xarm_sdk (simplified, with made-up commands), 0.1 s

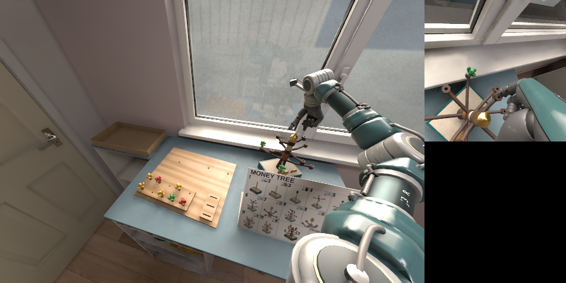R 400 -674 1235, 3 32 -95, -11 -94 -32, 72, tips 15 -12 123, 15 106 124, 6 43 75, -10 40 66, -21 39 60. Base. Head -30 40. Camera 126 -50 1617, 66 -38 -64, -50 -87 0
arm.set_servo_cartesian([399.8, -674.2, 1234.9, -161.4, 0.4, -6.2])
arm.set_gripper_position(637)
arm.move_thumb(15.4, -12.4, 122.9)
arm.move_index(15.3, 105.7, 123.6)
arm.move_middle(5.8, 43.3, 74.6)
arm.move_ring(-9.8, 39.9, 66.0)
arm.move_little(-21.2, 38.8, 59.7)
base.move(0.0, 0.0, 0.0)
head.move(-30.0, 39.9)

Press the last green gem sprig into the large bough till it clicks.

arm.set_servo_cartesian([401.4, -668.1, 1242.8, -161.5, 0.0, -4.7])
arm.set_gripper_position(576)
arm.move_thumb(15.4, -5.4, 124.9)
arm.move_index(15.3, 94.7, 125.6)
arm.move_ring(-9.9, 39.8, 65.9)
arm.move_little(-20.9, 38.7, 59.7)
base.move(0.0, -0.1, 0.0)
